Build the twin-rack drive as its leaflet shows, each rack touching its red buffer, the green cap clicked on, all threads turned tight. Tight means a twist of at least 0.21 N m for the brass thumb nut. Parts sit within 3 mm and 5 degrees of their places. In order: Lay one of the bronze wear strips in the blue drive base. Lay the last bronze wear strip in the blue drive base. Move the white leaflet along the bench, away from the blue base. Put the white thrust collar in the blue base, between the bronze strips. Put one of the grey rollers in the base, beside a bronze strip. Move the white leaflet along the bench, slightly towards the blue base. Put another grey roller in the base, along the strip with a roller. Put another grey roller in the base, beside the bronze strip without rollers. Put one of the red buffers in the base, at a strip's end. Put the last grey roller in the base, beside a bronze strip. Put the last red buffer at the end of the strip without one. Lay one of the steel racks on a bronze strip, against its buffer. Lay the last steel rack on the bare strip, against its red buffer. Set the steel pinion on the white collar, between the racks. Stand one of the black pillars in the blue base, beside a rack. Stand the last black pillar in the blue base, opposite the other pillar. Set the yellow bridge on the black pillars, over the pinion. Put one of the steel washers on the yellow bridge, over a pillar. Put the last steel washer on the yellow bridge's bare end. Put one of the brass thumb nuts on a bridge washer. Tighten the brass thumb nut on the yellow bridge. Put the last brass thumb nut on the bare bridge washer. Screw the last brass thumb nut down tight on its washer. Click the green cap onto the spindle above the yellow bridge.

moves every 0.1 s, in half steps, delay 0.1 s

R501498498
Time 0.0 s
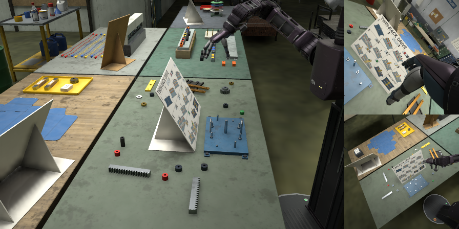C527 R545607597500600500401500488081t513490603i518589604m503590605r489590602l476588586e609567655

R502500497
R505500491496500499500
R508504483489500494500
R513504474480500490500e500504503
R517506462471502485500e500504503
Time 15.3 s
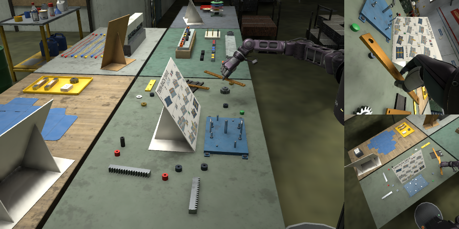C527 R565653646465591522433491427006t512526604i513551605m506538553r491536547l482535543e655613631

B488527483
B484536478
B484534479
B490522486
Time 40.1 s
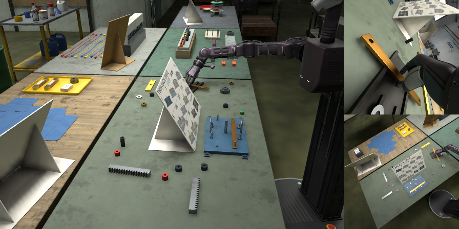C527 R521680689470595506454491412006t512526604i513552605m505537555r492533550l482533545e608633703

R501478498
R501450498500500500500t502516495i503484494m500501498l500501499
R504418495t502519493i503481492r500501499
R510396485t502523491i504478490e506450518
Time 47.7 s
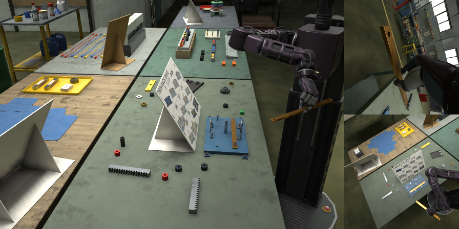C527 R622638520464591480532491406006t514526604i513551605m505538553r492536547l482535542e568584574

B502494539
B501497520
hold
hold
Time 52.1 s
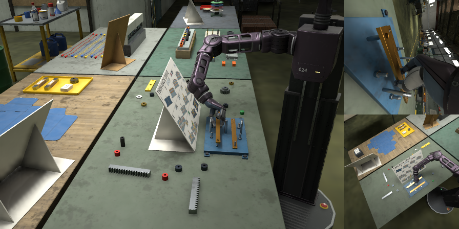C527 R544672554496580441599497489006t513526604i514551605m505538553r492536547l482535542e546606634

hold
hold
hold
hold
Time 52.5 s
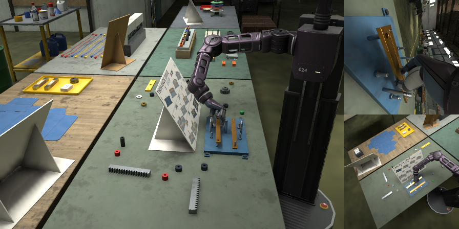C527 R544672554496580441599497489006t513526604i514551605m505538553r492536547l482535542e546606634

R502498501498502499500
R502500501500504497500e502510507
R502504501e502514504
R502508501e502514501
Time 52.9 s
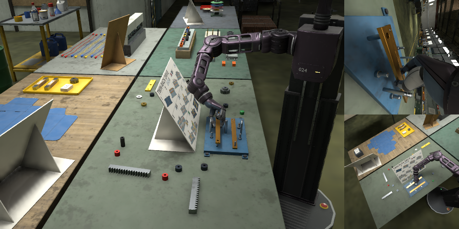C527 R544673554496580441599495487006t513526604i514551605m505538553r492536547l482535542e546608635

R502508501
R503508500
R503502500500500500500
hold
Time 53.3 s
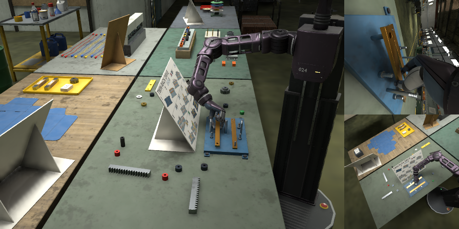C527 R544674554496581441599495487006t513526604i514551605m505538553r492536547l482535542e546609634

hold
hold
hold
R503498500
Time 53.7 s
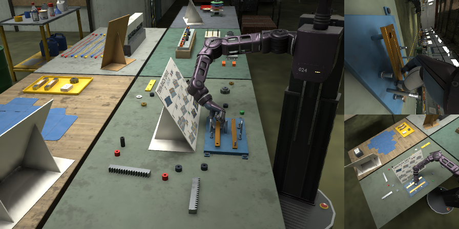C527 R544674554496581441599495487006t513526604i514551605m505538553r492536547l482535542e546609634

R504498498
hold
hold
R504500498498500499500
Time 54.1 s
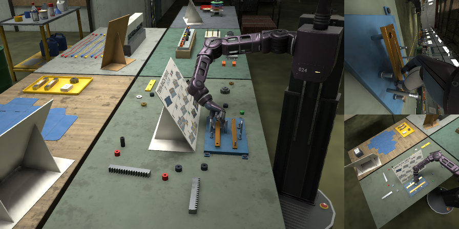C527 R544674554496581441599495487006t513526604i514551605m505538553r492536547l482535542e546609634

R502502497e502510501
R501504498e502512501
R503506500e502512501
hold
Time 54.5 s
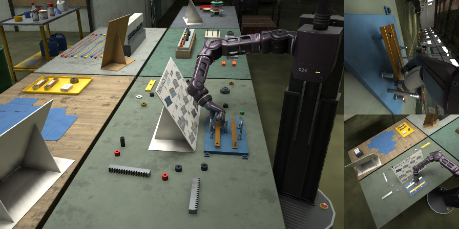C527 R544675554497580440599494487006t513526604i514551605m505538553r492536547l482535542e546611634

hold
hold
hold
R502496497
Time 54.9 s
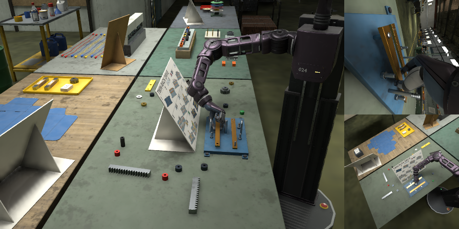C527 R544676554497580440599494487006t513526604i514551605m505538553r492536547l482535542e546611635

R501494498498500499500
R501496498
R501500498e502512501
R502506497
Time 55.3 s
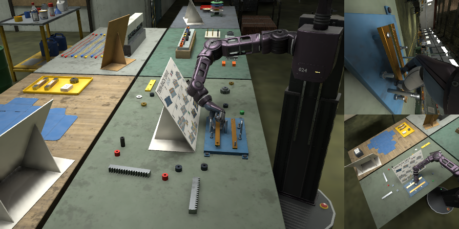C527 R544675554497580440599494487006t513526604i514551605m505538553r492536547l482535542e547612635

R501508498
R501510498
R502512497
R502510497
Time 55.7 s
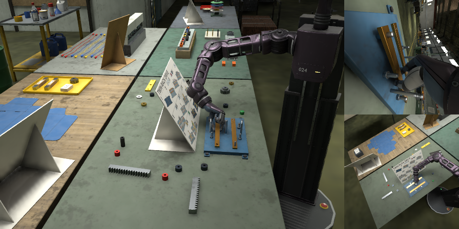C527 R544677554497580440599494487006t513526604i514551605m505538553r492536547l482535542e547613634

hold
R502506497
hold
hold
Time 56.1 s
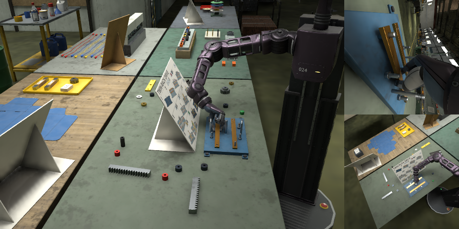C527 R544677554497580440599494487006t512526604i514551605m505538553r492536547l482535542e547613634

R504508495t502516495i502484494
Rt501500500i500499500
Rt500498500i500502500
Rt501496500i501504500
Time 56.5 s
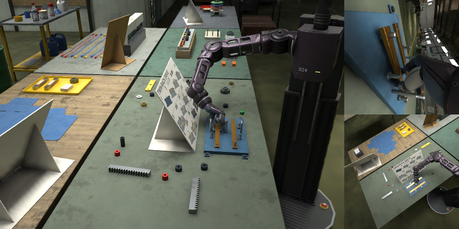C527 R544678554497580439599494487008t511525604i513552605m505538553r492536547l482535542e547613634

Rt501494500i500506500m500500502r500500501l500500501
Rt503495500i500508500m500501503r500497503l500498504
Ri499508500m500498506r500498505l500499503
Rt504496501i499506500m500499506r500499503l501499505
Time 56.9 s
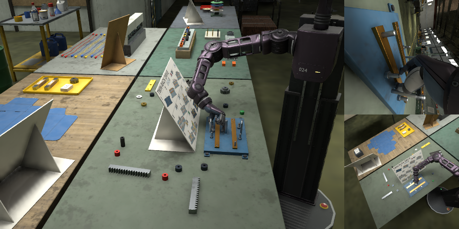C527 R544678554497580439599494487015t510521603i513559605m505538557r492534550l481534545e547614634

Rm500499506r500500505l501499505
Rt503503500i500496500m500500503l501499503
Rt504509498i501490498m500500499r500501500l500500499
Rt504516496i502484496m500500497r500500497
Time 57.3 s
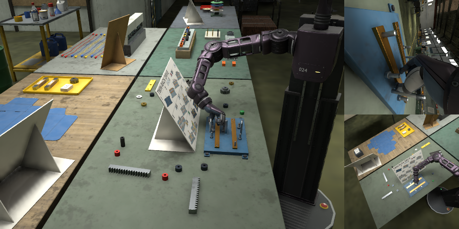C527 R544678554497579439599494487011t510523603i513556604m505536561r492534554l482533549e547614634

Rt504513497
R504502501t503506500i500497500m500500497r500500498l501501498
R504490501t502498501i499505501r500500498
R503474500503500500500i499505501m500500498r500501499l500500498
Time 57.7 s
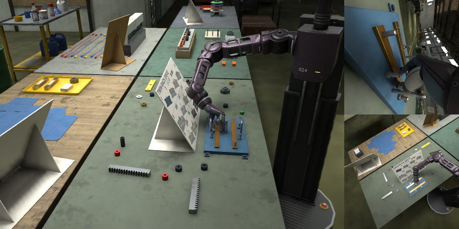C527 R544678554497580440599494487007t510525604i514553604m505536558r492534551l482534547e547614634

R503442500503502500500t502499500m500500501r500501500l500499500
R501418498504506501500t501496501i500503501m500500503r500500503l500499502
R498410496510516503500
R496422489518528504500l500500502
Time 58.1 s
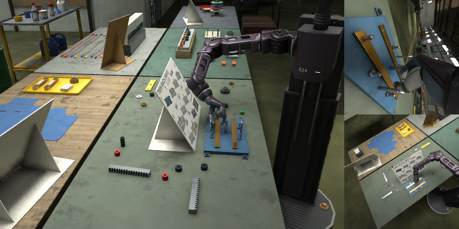C527 R544664554494582443598495482014t513521605i513559605m505536559r492534553l482533548e547608638

R491448483524540501500m500500502r499500502
R487470477530552501500l500500502
R486488476534558499500m500500502r500500502
R486494476537560496500
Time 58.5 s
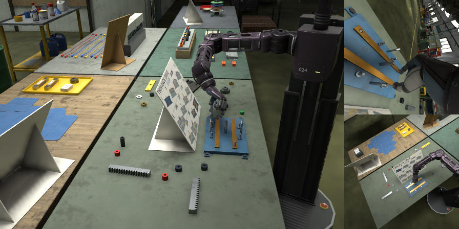C527 R540657550478591465588503452015t513520605i513559605m505536561r491534555l482533550e546604637

R486498476535560492500
R483498476533560488500
R483498476531560486500e493482451
R482498478531560484500
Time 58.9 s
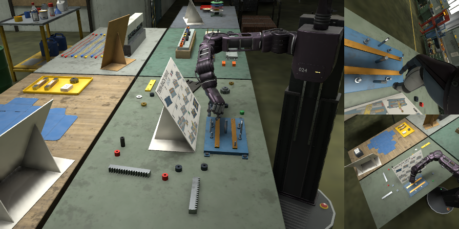C527 R537657547477597497562512422015t513520605i513559605m505536562r492534555l482533550e545601628

R483498479526556483500
R485500483521552483500
R489498489516538487500
R493498492509524492500
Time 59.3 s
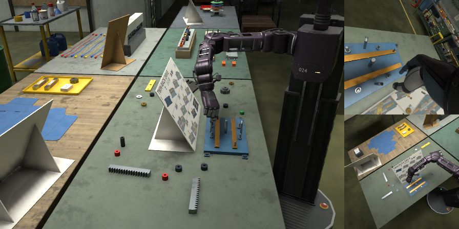C527 R533657544491598518534520408015t513520605i513559605m505536562r492534555l482533550e545600620

R498498496504512495500
hold
hold
hold
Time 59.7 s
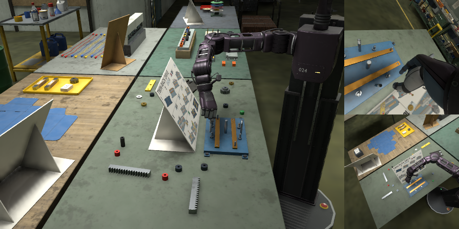C527 R533657543494598520529521407015t513520605i513559605m505536562r492534555l482533550e545599619

Ri500501500m500500501
Rt500493501i500509502m499501509
Rt499482501i502518501m498512529
Rt500475499i505522500m498537540
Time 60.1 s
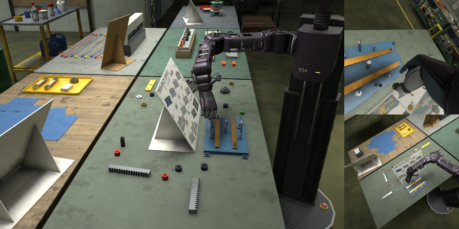C527 R533657543494598520529521407022t513516606i513565607m505536569r492534555l482533550e545599619

Rt500477497i504518497m499548530
Ri505512497m502536512
Rm502520501
Rm501509500
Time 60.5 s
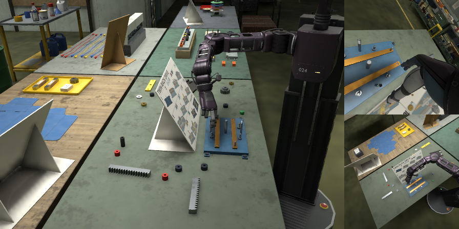C527 R533657544494598520530521407081t513490603i519585606m505585605r492534555l482533550e545599619

hold
hold
R504494501
R504486501e500484500
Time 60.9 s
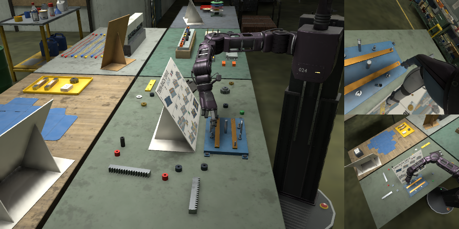C527 R533657544494598520530521407081t512489603i520585606m505590606r492534555l482533550e545599619

R503474500e500472500
R503462500e500460500
R503454500e500454500
R502444501e500448503
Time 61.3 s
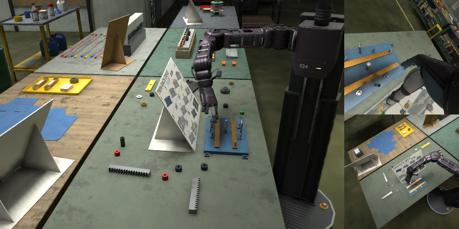C527 R533650543494598520530521407081t512489603i520585606m505590606r492534555l482533550e545592619

R502436501e500446503
R504446501e500452503
R504456501e499458502
R503458500e500460500
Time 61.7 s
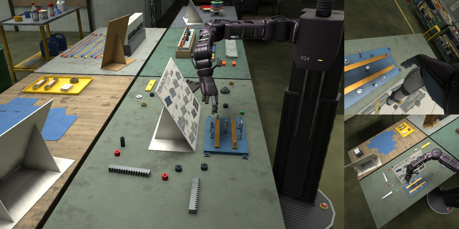C527 R533639544494598520529521407081t512489603i520585606m505590606r492534555l482533550e545582619

R503454500e500458500
R503458500e500460500
R504460501e499462502
R503458500e500458500
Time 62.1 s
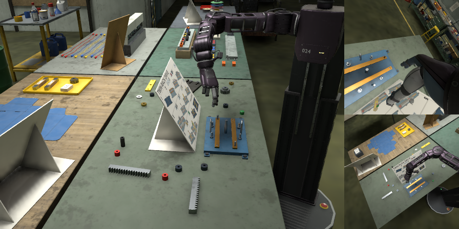C527 R533631543494598520530521407081t512489603i520585606m505590606r492534555l482533550e545574619

R503452500e500454500
R503452500e500454500
R503452502e500454503
R503460502e499462502
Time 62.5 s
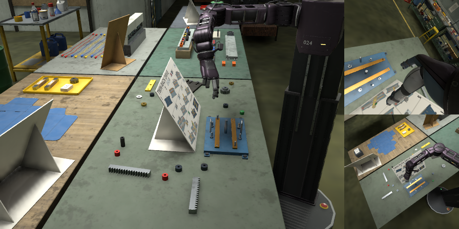C527 R533622544494598520530521407081t512489603i520585606m505590606r492534555l482533550e545565619

R503458500e500460500
R503456500e500456500
R503450500e500450500
R503450500e499452502
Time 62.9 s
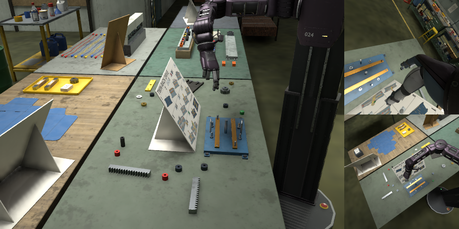C527 R533613544494598520530521407081t512489603i520585606m505590606r492534555l482533550e545556619

R503452500e500452500
R504460501e500454500
R504468501e500462500
R503480500e500478500
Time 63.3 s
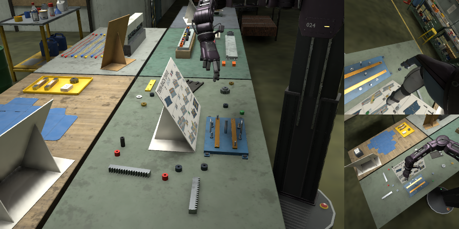C527 R533605544494598520530521407081t512489603i520585606m505590606r492534555l482533550e545547619

hold
hold
hold
B505503493
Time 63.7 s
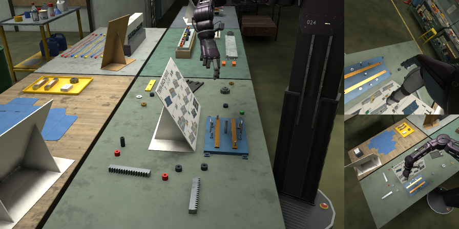C527 R533604543494598520530521407081t512489603i520585606m505590606r492534555l482533550e545546618

B515509478
B527515460
R502500491 B537520446
B541522441
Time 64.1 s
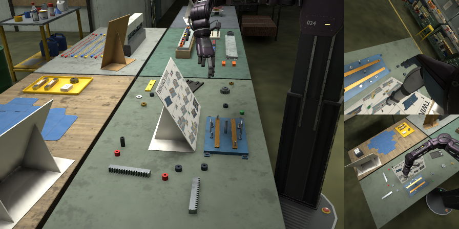C527 R526604547496598520520520404081t512489603i520585606m505590606r492534555l482533550e545546619

B537521446
B528516459
B514508478
B508505487
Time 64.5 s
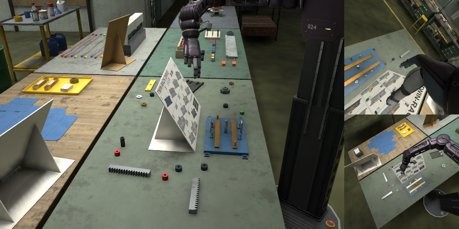C527 R517604549499598521508521403081t512489603i520585606m505590606r492534555l482533550e545546621

B511510479
B520518464
B524520459
B519516469
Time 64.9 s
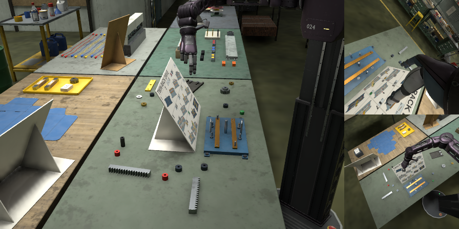C527 R514604554500598520499520402081t512489603i520585606m505590606r492534555l482533550e548546621

B510509483
B509509484
B515515473
B521521461
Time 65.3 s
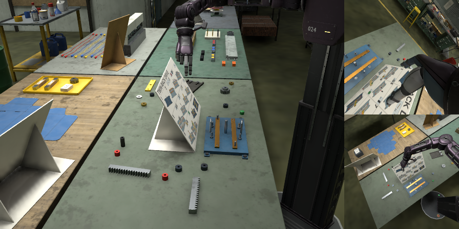C527 R511604556501598520495520402081t512489603i520585606m505590606r492534555l482533550e549546622

B520520463
B513513477
B508509486
B510513480
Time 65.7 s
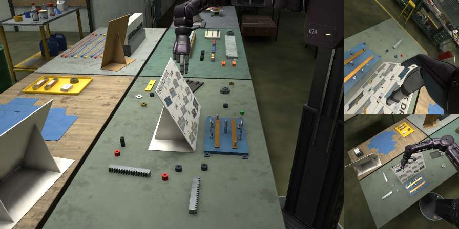C527 R508604557503598521486521403081t512489603i520585606m505590606r492534555l482533550e552546621

B516521466
B519524461
B515520469
B508511484
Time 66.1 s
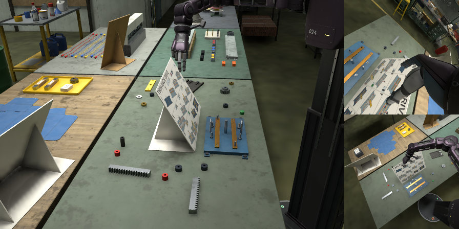C527 R508604562505598520476521405081t512489603i520585606m505590606r492534555l482533550e557546620

B507511484
B511518472
B516526461
B516526463
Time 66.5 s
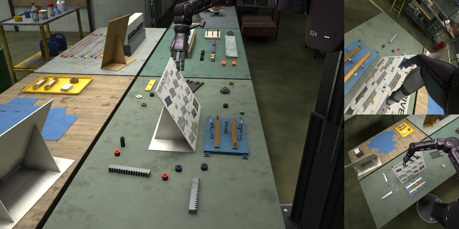C527 R507604568507598519469520407081t512489603i520585606m505590606r492534555l482533550e561546620

B510517477
B505510486
B506514479
B511526461
